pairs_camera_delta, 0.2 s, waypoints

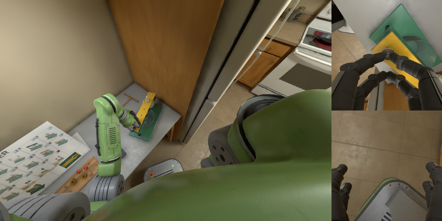R 313 692 865, 37 69 62, -49 71 -50, 126, tips 18 -74 147, 18 74 147, -18 74 147, -18 -74 147. L -175 82 655, 21 40 89, -45 -77 45, 6, tips 19 11 147, 18 -11 147, -18 -6 147, -18 6 146. Base. Head -20 60. Camera 1661, 0 -50 -87

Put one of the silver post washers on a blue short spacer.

R: position x=+0 y=-1 z=+0 rotation rx=+0.5 ry=-0.1 rz=+0.2 index index_x=+0 index_y=+0 index_z=+0 middle middle_x=+0 middle_y=+0 middle_z=+0 ring ring_x=+0 ring_y=+0 ring_z=+0 | L: position x=+0 y=+5 z=+10 rotation rx=+0.5 ry=-0.1 rz=+0.0 grip=-6 thumb thumb_x=+0 thumb_y=-6 thumb_z=-2 index index_x=+0 index_y=+9 index_z=-4 middle middle_x=+0 middle_y=+8 middle_z=-3 ring ring_x=+0 ring_y=-7 ring_z=-3 | base forward=+0 left=+0 turn_left=+0.0
